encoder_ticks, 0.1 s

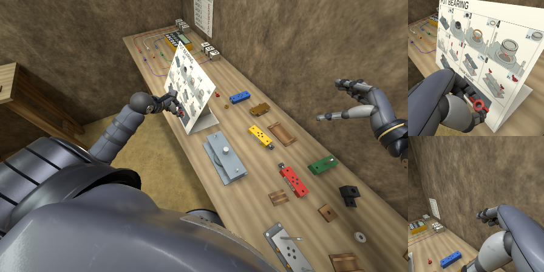R joints 28 56 -27 122 45 -31 68, 558 -156 368, 36 77 -53, 89 -12 43, 96, tips 15 -12 123, 21 106 124, 4 106 125, -13 107 122, -28 104 102. L joints -8 37 8 122 31 -69 52, 480 328 154, 21 -38 -90, -87 -49 0, 8, tips 15 -31 124, 15 -63 125, 7 -45 65, -10 -42 57, -22 -41 52. Torso joints 800. Base. Camera 112 28 678, 48 24 -84, 44 -90 0
2368,2685,1740,3440,2566,1692,2818,96,15,-12,123,21,106,124,4,106,125,-13,107,122,-28,104,102,1960,2464,2138,3441,2402,1260,2641,8,15,-31,124,15,-63,125,7,-45,65,-10,-42,57,-22,-41,52,800,0,0,2048

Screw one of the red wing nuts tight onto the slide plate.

2371,2681,1739,3441,2563,1688,2819,96,15,-12,123,21,106,124,4,106,125,-13,107,122,-28,104,102,1958,2465,2140,3438,2404,1263,2639,0,16,-38,122,16,-56,123,7,-45,65,-10,-42,57,-21,-41,52,800,0,0,2025
